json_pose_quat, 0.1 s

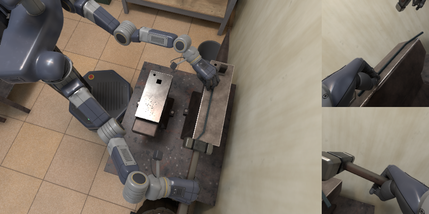R 573 -640 932, 51 20 -84, 81 -43 39, 0, tips 13 48 116, 22 25 113, 6 39 74, -10 37 68, -22 38 64. L 700 -249 841, 30 -39 -87, -58 65 -49, 0, tips 12 -49 121, 21 -50 126, 4 -53 125, -13 -63 121, -28 -53 110. Camera 447 -604 1646, 3 32 -95, 100 -8 0
{"right": {"position": [0.573, -0.640, 0.932], "rotation": [0.062, 0.800, 0.528, 0.278], "gripper": 0.000, "thumb": [0.013, 0.048, 0.116], "index": [0.022, 0.025, 0.113], "middle": [0.006, 0.039, 0.074], "ring": [-0.010, 0.037, 0.068], "little": [-0.022, 0.038, 0.064]}, "left": {"position": [0.700, -0.249, 0.841], "rotation": [0.073, -0.343, 0.904, -0.243], "gripper": 0.000, "thumb": [0.012, -0.049, 0.121], "index": [0.021, -0.050, 0.126], "middle": [0.004, -0.053, 0.125], "ring": [-0.013, -0.063, 0.121], "little": [-0.028, -0.053, 0.110]}}

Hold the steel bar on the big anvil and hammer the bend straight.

{"right": {"position": [0.577, -0.663, 0.893], "rotation": [0.117, 0.791, 0.537, 0.267], "thumb": [0.018, 0.055, 0.113], "index": [0.024, 0.017, 0.106], "middle": [0.006, 0.039, 0.069], "ring": [-0.010, 0.038, 0.063], "little": [-0.021, 0.039, 0.059]}, "left": {"position": [0.698, -0.250, 0.818], "rotation": [0.063, -0.343, 0.909, -0.231], "thumb": [0.016, -0.050, 0.122], "index": [0.021, -0.047, 0.124], "middle": [0.004, -0.050, 0.124], "ring": [-0.013, -0.061, 0.121]}}
